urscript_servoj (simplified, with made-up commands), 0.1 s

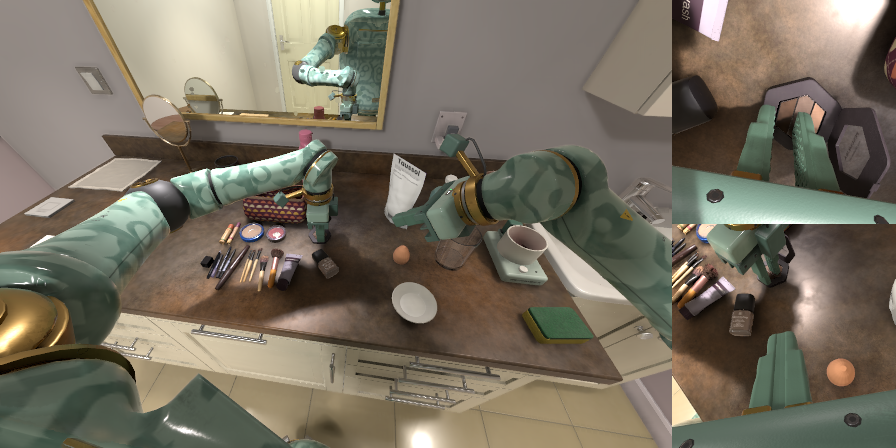R joints 80 18 -63 102 -128 79 -24, 507 82 177, 17 70 -69, 97 -23 0, 0. L joints 73 47 -66 94 -146 116 -58, 530 276 20, 0 -1 -100, 88 48 0, 16. Torso joints 265. Camera 170 39 471, 64 34 -69, 47 -88 0
right: servoj([1.3941, 0.3225, -1.0918, 1.7796, -2.2369, 1.3839, -0.4139])
right: rq_move(255)
left: servoj([1.2784, 0.8177, -1.1487, 1.6411, -2.5529, 2.0169, -1.0039])
left: rq_move(217)
set_torso([0.265])

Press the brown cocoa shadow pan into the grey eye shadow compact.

left: servoj([1.2868, 0.8187, -1.1499, 1.6423, -2.5506, 2.0239, -1.0069])
